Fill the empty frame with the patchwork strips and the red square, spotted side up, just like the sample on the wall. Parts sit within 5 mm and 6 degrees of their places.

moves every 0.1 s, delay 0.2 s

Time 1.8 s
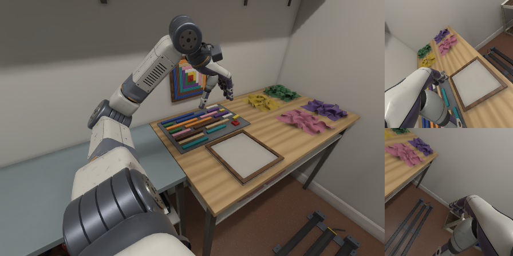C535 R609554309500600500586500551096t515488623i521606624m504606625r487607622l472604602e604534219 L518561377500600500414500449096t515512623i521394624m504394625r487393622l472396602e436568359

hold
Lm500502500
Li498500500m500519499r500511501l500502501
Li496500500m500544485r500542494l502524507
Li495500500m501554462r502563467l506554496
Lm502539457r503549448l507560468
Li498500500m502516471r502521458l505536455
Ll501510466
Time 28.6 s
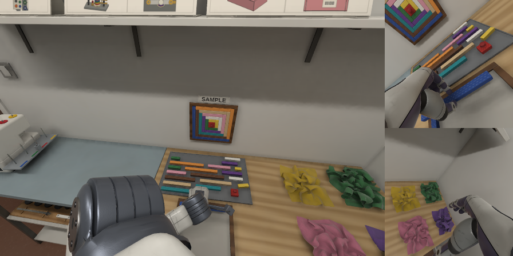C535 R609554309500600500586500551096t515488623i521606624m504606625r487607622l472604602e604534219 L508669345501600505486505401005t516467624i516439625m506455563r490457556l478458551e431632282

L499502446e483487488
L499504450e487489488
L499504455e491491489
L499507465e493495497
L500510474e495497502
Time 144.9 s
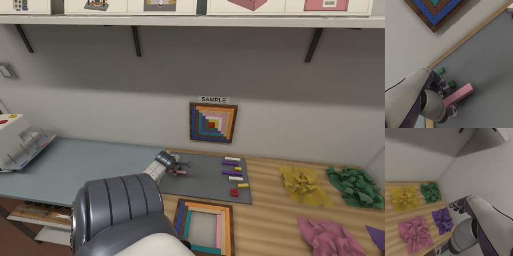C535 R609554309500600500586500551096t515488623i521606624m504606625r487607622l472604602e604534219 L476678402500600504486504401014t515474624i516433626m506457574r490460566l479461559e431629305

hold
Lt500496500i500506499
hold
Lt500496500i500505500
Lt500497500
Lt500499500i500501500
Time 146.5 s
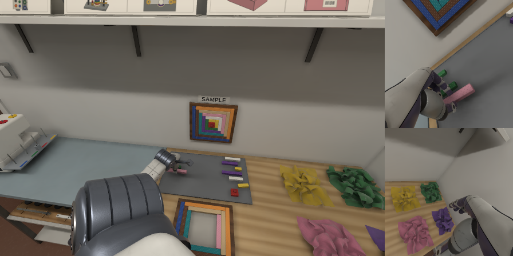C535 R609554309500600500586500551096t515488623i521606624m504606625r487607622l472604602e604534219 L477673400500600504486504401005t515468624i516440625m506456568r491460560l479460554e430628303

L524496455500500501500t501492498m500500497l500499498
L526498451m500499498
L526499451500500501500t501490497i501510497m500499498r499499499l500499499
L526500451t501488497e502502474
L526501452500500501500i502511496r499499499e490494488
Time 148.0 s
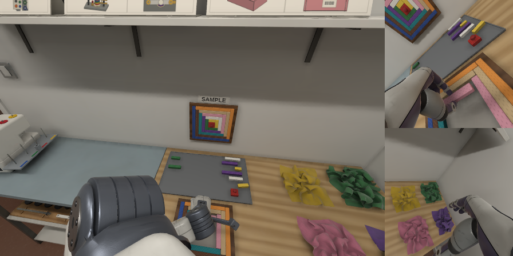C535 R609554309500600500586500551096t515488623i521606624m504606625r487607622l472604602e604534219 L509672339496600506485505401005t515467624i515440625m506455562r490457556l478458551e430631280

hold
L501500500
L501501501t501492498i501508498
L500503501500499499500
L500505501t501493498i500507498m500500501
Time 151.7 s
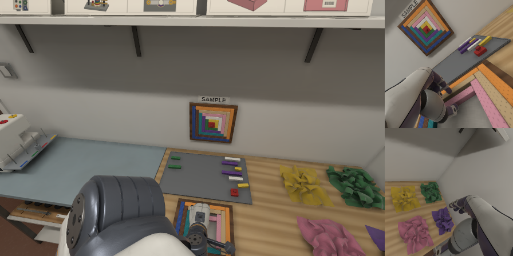C535 R609554309500600500586500551096t515488623i521606624m504606625r487607622l472604602e604534219 L510676342506592539486539409013t515473624i515433626m507457573r490460565l478461559e424627276

hold
L500500500
hold
Lt500499500
hold
L500500499
L499500495t500498500
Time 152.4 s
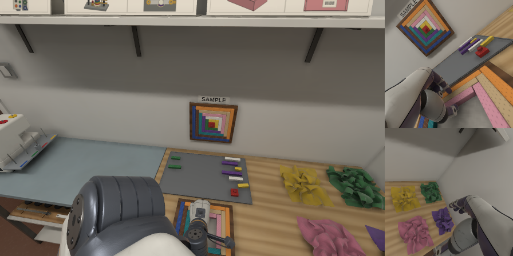C535 R609554309500600500586500551096t515488623i521606624m504606625r487607622l472604602e604534219 L510676345506592539486539409014t515474624i515433626m507456574r490460566l478461560e425628278

L499499493
L499496494t500499500
L500490497t500501500e497498501
L500484499t500501500e497498503
L502484504e500500505
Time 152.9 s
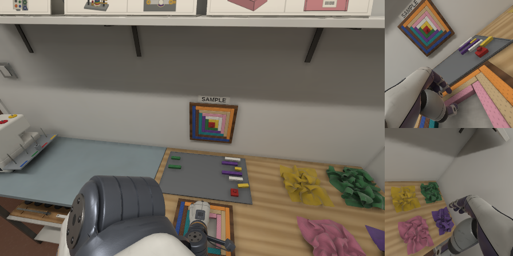C535 R609554309500600500586500551096t515488623i521606624m504606625r487607622l472604602e604534219 L510675342506592539486539409013t515472624i515433626m507456574r490460566l478461560e424627277

L506489510498500500500e506505510
L513493519496500501500e514510518
L520496528494500501500e523514526
L525498537493500501500e530516533
L530499543493499501500e536516539
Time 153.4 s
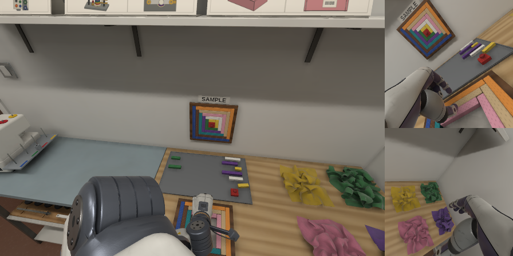C535 R609554309500600500586500551096t515488623i521606624m504606625r487607622l472604602e604534219 L513669348505593535486536408013t515473624i515433626m507456574r490460566l478461560e426629281

L532498546493499501500e540513541
L532498546493500501500e540509541
L532499545493500501500e540505539
L532500546494500501500e542502538
L532500546494500501500e542498536
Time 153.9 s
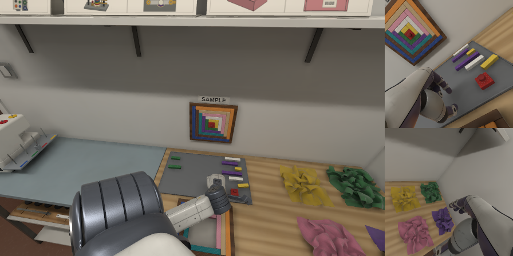C535 R609554309500600500586500551096t515488623i521606624m504606625r487607622l472604602e604534219 L529669369503597523485523404013t515473624i515433626m507456574r490460566l478461560e445636300

L532501547494500500500e543494536
L531502544493500500500
L528505539493500501500
L523508532494500501500
L517512523495500500500
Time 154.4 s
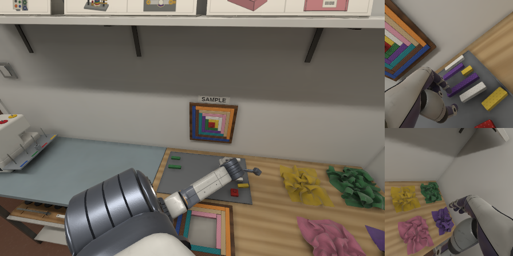C535 R609554309500600500586500551096t515488623i521606624m504606625r487607622l472604602e604534219 L546670392502599511486511402013t515473624i515433626m507456574r490460566l478461560e467634319

L510512514497500500500
L504508506
hold
hold
L499500499
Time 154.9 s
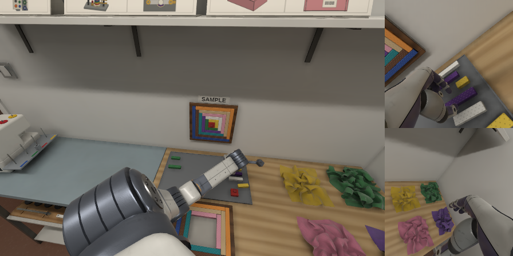C535 R609554309500600500586500551096t515488623i521606624m504606625r487607622l472604602e604534219 L552675401500600504485504401013t515473624i515433626m507456574r490460566l478461560e480630326

L499502499
L499504499
L500506499
L500506500
L500506501
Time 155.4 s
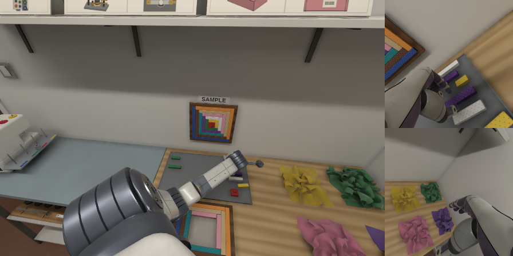C535 R609554309500600500586500551096t515488623i521606624m504606625r487607622l472604602e604534219 L552676400501600505485505401013t515473624i515433626m507456574r490460566l478461560e479630326

L500506502
L500506501
L500504501
hold
hold
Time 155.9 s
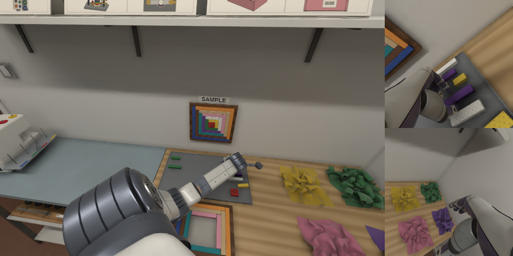C535 R609554309500600500586500551096t515488623i521606624m504606625r487607622l472604602e604534219 L552679401501600505485505401013t515473624i515433626m507456574r490460566l478461560e480631325

Lt500499500i500502500
Lt500495500i500506500
hold
Lt500496500
Lt500498499i500504499
Lt500493498i501509497m500500498r500500499l501500498
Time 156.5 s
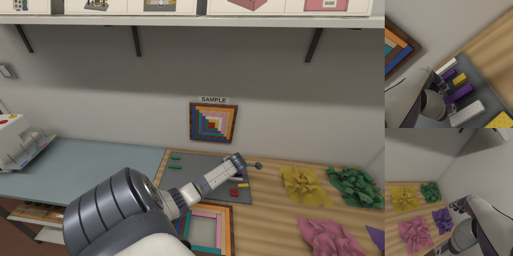C535 R609554309500600500586500551096t515488623i521606624m504606625r487607622l472604602e604534219 L552679401501600505485505401007t515469624i515438626m507456574r490460566l478461560e480631325

Lt501489497i502513496m500500497r500500497
L500495500t501488497m500500497l501500497
L500488500t502487496m500500497r500500497
L498483497500503500500m500500497r500500497l500500498
L495481492500508500500t501489497m500500497r500500497l500500498
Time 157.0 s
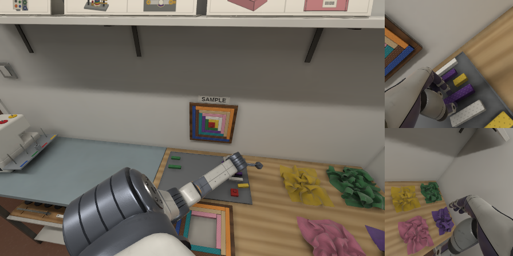C535 R609554309500600500586500551096t515488623i521606624m504606625r487607622l472604602e604534219 L552678401501600505485505401005t515468624i516441625m507456571r490460563l479461557e480631325

L489484485500513500500t501490498i502510497m500500497r500500497l500500498
L484489479499517500500t501491498m500500497r500500497l500499498
L480494473499519499500i501509497m500500497l500499498e454498498
L478496469499519499500t501493498i501507498m500500497r500499498l500499498
L477498467499519499500t501494498i501506498m500499498
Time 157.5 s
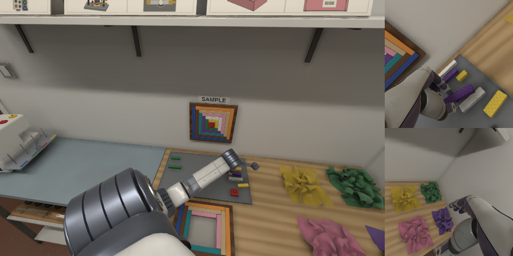C535 R609554309500600500586500551096t515488623i521606624m504606625r487607622l472604602e604534219 L547670394501600504466505406005t515468624i516440625m507456566r490460559l479460553e469631325

L477499466499520500500t501495499i501505499m500500499r499498500
L477500465499520500500i500504499m500500501l500500501
L477500466499520499500t500493498i500506498
L476500467498520499500t500494498
L476500467498519500500t500496499i501505499m500500501r500500501
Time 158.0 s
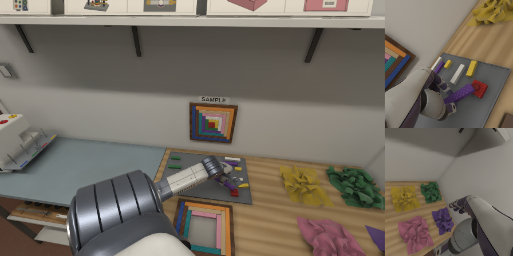C535 R609554309500600500586500551096t515488623i521606624m504606625r487607622l472604602e604534219 L535669377503600503436504423006t515469624i516440626m507456565r490458558l478459553e444627323

L476500467499519500500t501495499
L477501466499519499500t501492498i501508498
L476501466499520499500i501507497m500500499r500500499l501500499
L477500467499520500500t501493499i501507498
L477500467499520500500t501494499i501506499m499500500
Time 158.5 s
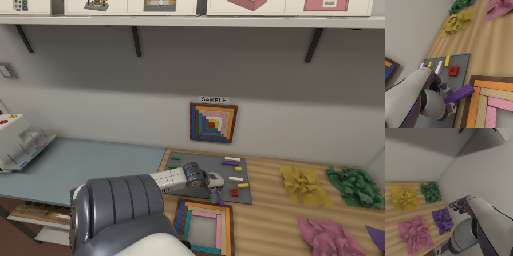C535 R609554309500600500586500551096t515488623i521606624m504606625r487607622l472604602e604534219 L523669359505600500414504450006t515468624i516440626m507456566r490458559l478459553e423614322

L477501467499519500500t501492498i501508498
L476502466498519500500t500493498i501507498
L477502467499519500500t500495498i501506498m500500501r500500501l500500501
L478503469499520500500t500496499i500504499m500500502r500500502l500500502
L480504472499520499500t500497499i500503499m500500503r500501502
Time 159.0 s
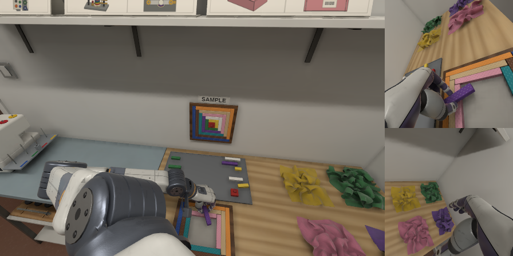C535 R609554309500600500586500551096t515488623i521606624m504606625r487607622l472604602e604534219 L510669342504600497402504482006t515468624i516440626m506456565r490458558l479459552e409595327

L485506478499517500500r500501502l501501502
L490508484499514500500m500500502r500501502
L494507491499510500500t501495499i501504499
Lt501494499i501506499
Lt501493498i501507498m500500499r500499499l500499499
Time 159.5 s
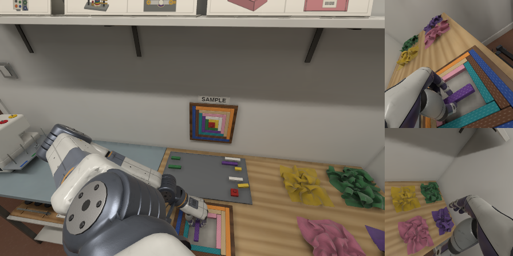C535 R609554309500600500586500551096t515488623i521606624m504606625r487607622l472604602e604534219 L502672330504600495401505513006t515469624i515440626m506456569r490459561l479460555e411576340

Lm500500498r500499498
Lt500496499i500505498
L500502500i500504499m500501500r500501500
L500504500i501505499m500500501r500500501l500500501
L500506500499499500500t501492498i501506498m501500500r499500500l501500500
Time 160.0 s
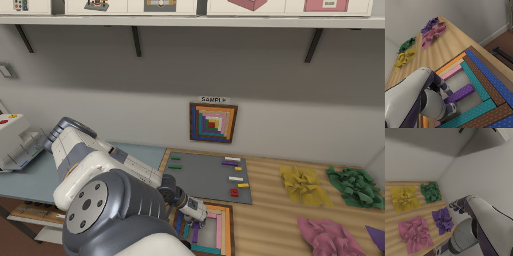C535 R609554309500600500586500551096t515488623i521606624m504606625r487607622l472604602e604534219 L502673330504600495401505515006t515469624i516440626m506456567r490458560l479459554e414573343

L500505500t501493498m500500499r500499499
L500503500t501494499l500500499
L500503501501500500500
L500504500502500500500t500491498i501508498m500500499r500500499
L500505499502500500500m500499498r500500498l500499499
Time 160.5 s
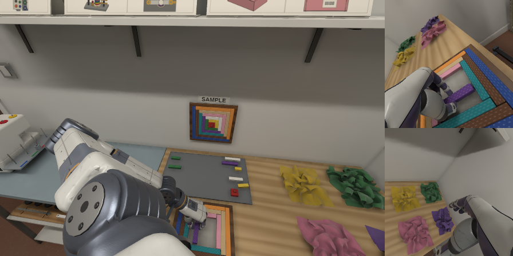C535 R609554309500600500586500551096t515488623i521606624m504606625r487607622l472604602e604534219 L502675330504600494401505514006t515469624i516440625m506456567r490458560l478459554e415574344

L499506499502500500500t500492498
L499506500503500500500t501494498i501507498
L500505499t501496499i501504499m500501501r500500501l501501500
Lt501497499m500501502r500500502l501501502
Li500503499m500501503r500501503
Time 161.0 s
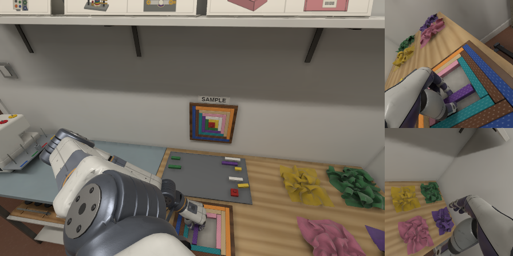C535 R609554309500600500586500551096t515488623i521606624m504606625r487607622l472604602e604534219 L501678330504600498401504514006t515469624i516440626m506455565r490458558l478459553e412579339

Lm500500503l500501502
Lt500495499r500501502
Lt500498500i500502500m499500500r499500500
Lt500501500i501500500m500500498r500499499l500499499
Lt500503500i500498500
Lt500504500i500496500
Lt500504500i499495500
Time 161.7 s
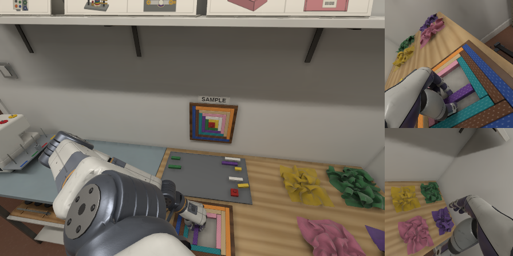C535 R609554309500600500586500551096t515488623i521606624m504606625r487607622l472604602e604534219 L502678329504600498401504514007t515470625i516439626m506456568r490459561l478460555e412581338

Lt500502500i499495500m500500502r500501502l500500501
Lm500501504r500500502l500500502
Li500499500r500500502
L501500500501500503500m500501503r500500502l500500502
L502499500502501510500m500500502
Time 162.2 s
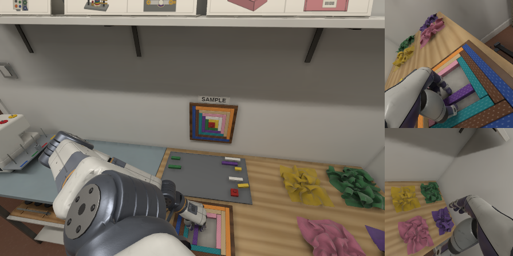C535 R609554309500600500586500551096t515488623i521606624m504606625r487607622l472604602e604534219 L502678329504600498401504514014t515474624i515433626m507457569r490459562l478459555e412581338

L503498500503501516500r500500502
L504497500503500519500m500499502l500500501
L503497500503500519500t500499500r500501502
L503498500503501518500l501501502
L498498500503501515500
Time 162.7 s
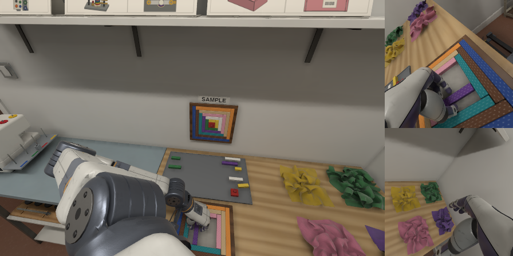C535 R609554309500600500586500551096t515488623i521606624m504606625r487607622l472604602e604534219 L502678330485599502402484515014t515474624i515433626m507457573r490459564l478459558e413588336

L491499501l501501501
L485499502
L484500502
L489500501
hold
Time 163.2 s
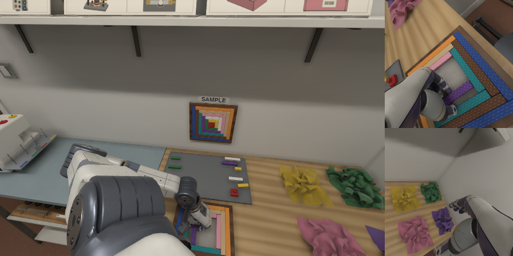C535 R609554309500600500586500551096t515488623i521606624m504606625r487607622l472604602e604534219 L498677330466594506407465514013t515473624i515433626m507457574r490460566l479461559e418591339

hold
Li500501499
hold
L502500500
L505500500
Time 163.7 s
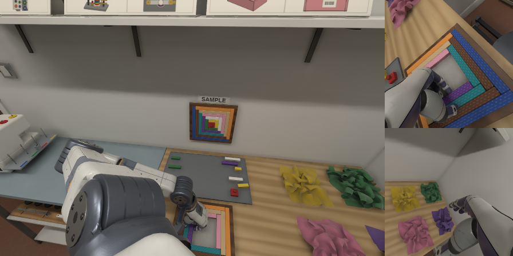C535 R609554309500600500586500551096t515488623i521606624m504606625r487607622l472604602e604534219 L496676330466594506407465514013t515473624i515433626m507457574r490460566l479461559e416588340

L507499499
L505495499
L503489499
L500484500
L501484503500497500500
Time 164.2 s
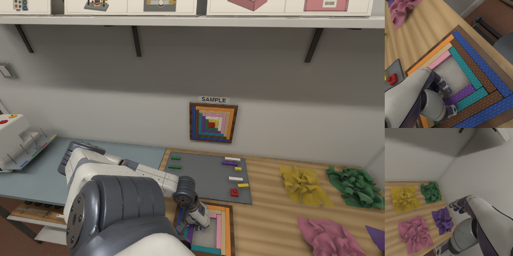C535 R609554309500600500586500551096t515488623i521606624m504606625r487607622l472604602e604534219 L498676330466594506407465514013t515473624i515433625m507456574r490460566l479461559e417589340

L505489510501493499500
L510494518502488497500
L515497526503484496500
L519498533503481496500
L522499539503481496500
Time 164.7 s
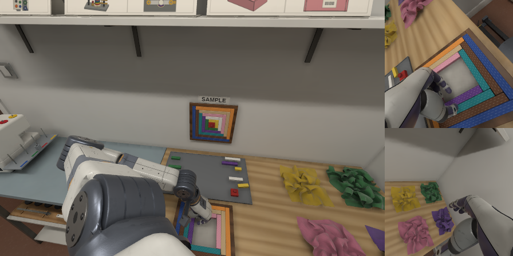C535 R609554309500600500586500551096t515488623i521606624m504606625r487607622l472604602e604534219 L500670334467594504406467505013t515473624i515433625m507456574r490460566l479461559e417587341

L524499542503481495500
L525499542504481495500
L525499541504481496500
L524500541504481496500
L524500541504481495500
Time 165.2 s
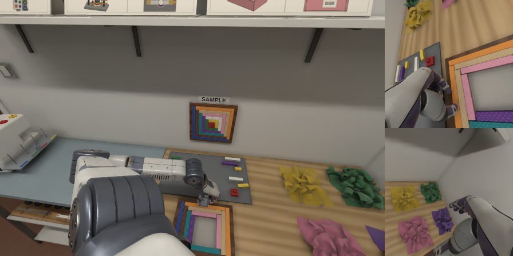C535 R609554309500600500586500551096t515488623i521606624m504606625r487607622l472604602e604534219 L512669353474597499408475471013t515473624i515433625m507456574r490460566l479461559e422597339

L524500541504481495500
L525500542504481495500
L525500542504481496500
L525500541504481496500
L524500541504481496500
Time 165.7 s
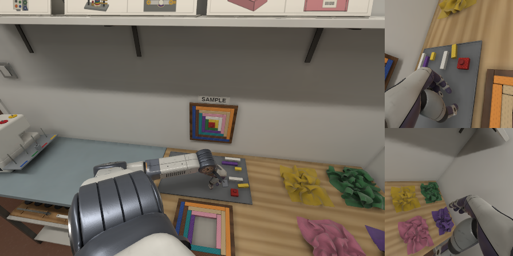C535 R609554309500600500586500551096t515488623i521606624m504606625r487607622l472604602e604534219 L525669375483598497421484440013t515473624i515433625m507456574r490460566l479461559e435610338

L524501540504481495500
L524501541504481495500
L524501541504481496500
L524502542504481496500
L523504539504481496500
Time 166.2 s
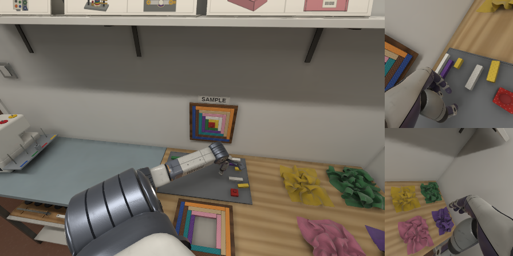C535 R609554309500600500586500551096t515488623i521606624m504606625r487607622l472604602e604534219 L539669396492600498445494416013t515473624i515433625m507456574r490460566l479461559e455619339

L521506535504480496500
L517509528504482496500
L512512520504485496500
L506512512503490498500
L501507505
